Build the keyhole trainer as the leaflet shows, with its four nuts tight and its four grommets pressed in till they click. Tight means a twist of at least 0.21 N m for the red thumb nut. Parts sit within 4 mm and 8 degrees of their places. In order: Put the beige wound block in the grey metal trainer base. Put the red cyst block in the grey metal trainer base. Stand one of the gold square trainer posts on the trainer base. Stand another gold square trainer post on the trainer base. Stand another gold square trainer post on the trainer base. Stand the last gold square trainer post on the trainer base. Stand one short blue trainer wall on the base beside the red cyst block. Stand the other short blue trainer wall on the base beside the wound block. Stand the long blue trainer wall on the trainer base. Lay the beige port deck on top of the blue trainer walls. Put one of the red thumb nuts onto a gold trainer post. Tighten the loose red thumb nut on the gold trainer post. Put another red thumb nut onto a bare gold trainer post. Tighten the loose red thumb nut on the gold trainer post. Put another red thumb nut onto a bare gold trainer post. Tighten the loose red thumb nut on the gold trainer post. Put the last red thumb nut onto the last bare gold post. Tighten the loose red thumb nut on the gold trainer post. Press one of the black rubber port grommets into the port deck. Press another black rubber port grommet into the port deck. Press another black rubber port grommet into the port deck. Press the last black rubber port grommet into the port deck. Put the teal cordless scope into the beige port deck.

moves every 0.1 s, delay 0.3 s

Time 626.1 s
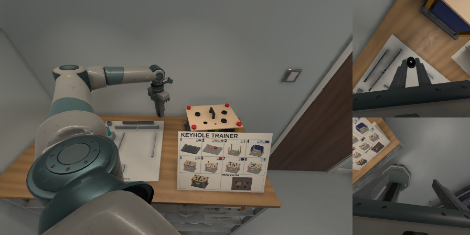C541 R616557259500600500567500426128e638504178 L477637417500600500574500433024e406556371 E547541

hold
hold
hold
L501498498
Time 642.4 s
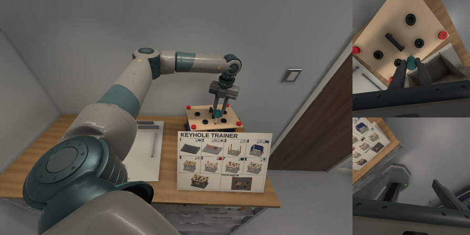C541 R616557259500600500567500426128e638504177 L557619397500600500586500449028e473547386 E547541

L498502499
L498504499
L498505499
L499506499
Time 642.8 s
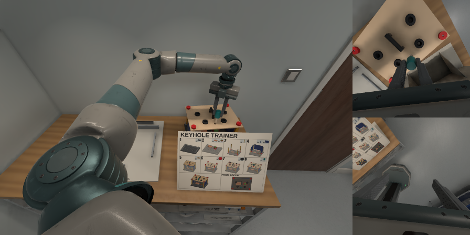C541 R616557259500600500567500426128e637504177 L557620397500600500586500449028e473547386 E547541

L499507499
L500510499
L500513499
L500516499
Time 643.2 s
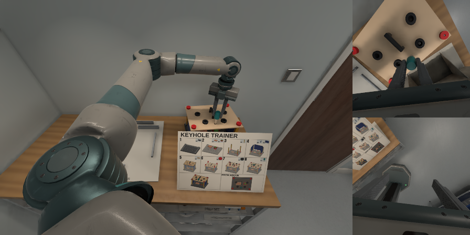C541 R616557259500600500567500426128e638504177 L557622397500600500586500449028e473548386 E547541

L499517499
L499517499
L499516499
L499513499
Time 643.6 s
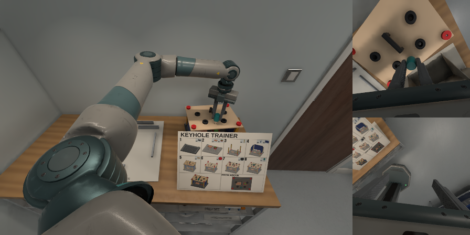C541 R616557259500600500567500426128e638504178 L557627397499600500586501449028e473551386 E547541

L499509499
L499505499
hold
hold
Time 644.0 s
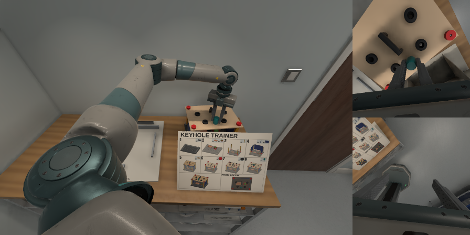C541 R616557259500600500567500426128e638504177 L557632397500600500586500449028e473553386 E547541

hold
hold
L500500499500500500516
hold
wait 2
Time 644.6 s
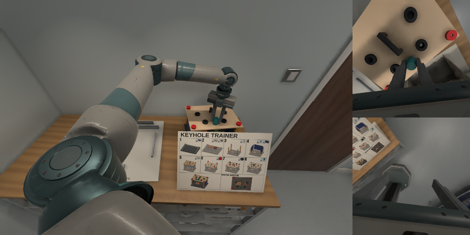C541 R616557259500600500567500426128e638504178 L557633397500600500586500449028e473553386 E547541

L499498499
hold
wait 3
L499499500
hold
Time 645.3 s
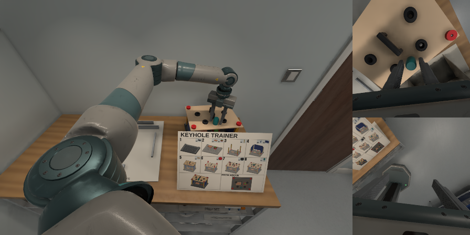C541 R616557259500600500567500426128e638504178 L557633397500600500586500449044e473553386 E547541

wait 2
L499490499
L499481499
L499470499
L497464497
L492457490e494478499
L486452482
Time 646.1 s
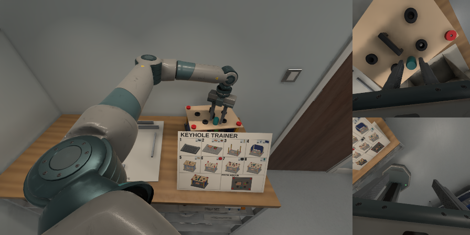C541 R616557259500600500567500426128e638504177 L557630397500600500586500449044e473551386 E547541

L479450473
L473451466499500500536
L470455462
L470461462
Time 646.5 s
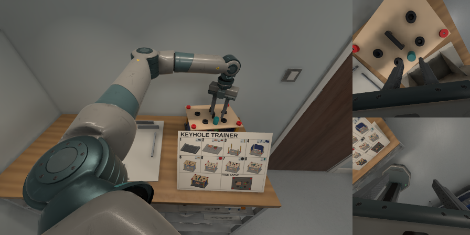C541 R616556259500600500567500426128e637504177 L554615394500600500586500449044e468543386 E547541

L474469467
L480476474
L487486483
hold
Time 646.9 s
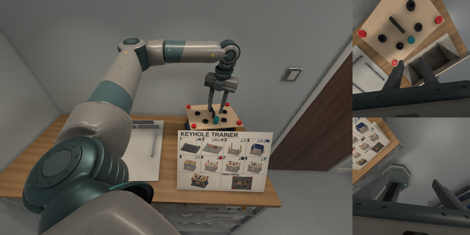C541 R616555259500600500567500426128e637504178 L546601383501600500586500449050e459538386 E547541

hold
L498498498
hold
hold
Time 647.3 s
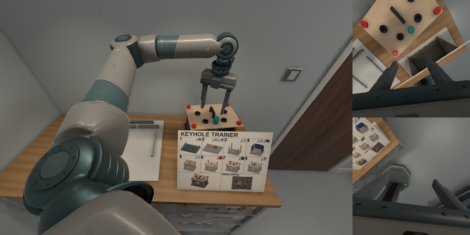C541 R616555259500600500567500426128e637504178 L542597378500600500586500449080e457536385 E547541

hold
hold
hold
hold
